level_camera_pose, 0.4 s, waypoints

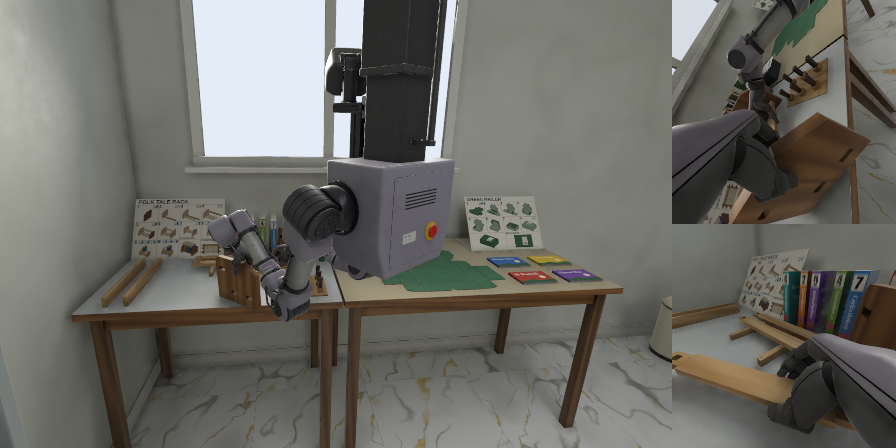R -255 609 1416, -50 81 -32, -59 -5 80, 34, tips 15 22 124, 23 71 125, 5 70 125, -12 43 56, -28 40 51. L -331 525 1183, -29 93 22, -62 -1 -79, 12, tips 15 -29 125, 21 -57 125, 5 -56 125, -11 -54 122, -29 -52 110. Base. Camera 1438, 1 28 96, 100 -2 0
R436652604450581468441495580034t500500500i500500500m500500500r500500500l500500500 L417631546471593522438499421012t500500500i500500500m500500500r500500500l500500500 B500500500

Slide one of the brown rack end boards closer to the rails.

R436652604450581468441495580019t504531490i499484496m500486495l500499501 L410629543472593524430497428000t503467486i499517493m500510495r501506497l500502499
